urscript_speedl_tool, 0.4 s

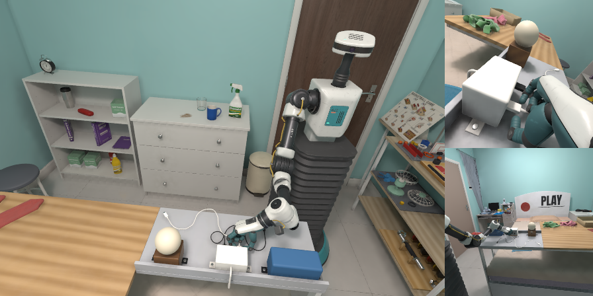R 108 811 555, -22 93 -29, -97 -20 11, 13, tips 18 27 108, 17 66 108, 6 44 71, -10 41 63, -21 39 58. Base. Camera 842, 3 54 84, 100 -6 0

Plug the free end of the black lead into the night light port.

speedl(in_tool([-0.043, 0.017, -0.096, 0.16, 0.11, 0.04]), a=5)
rq_move(221)
set_thumb([-0.002, 0.008, -0.001])
set_index([0.001, -0.003, 0.001])
set_middle([0.001, 0.000, 0.007])
set_ring([0.000, 0.000, 0.004])
set_little([0.000, 0.000, 0.000])
set_base([0.000, 0.000, -0.002])
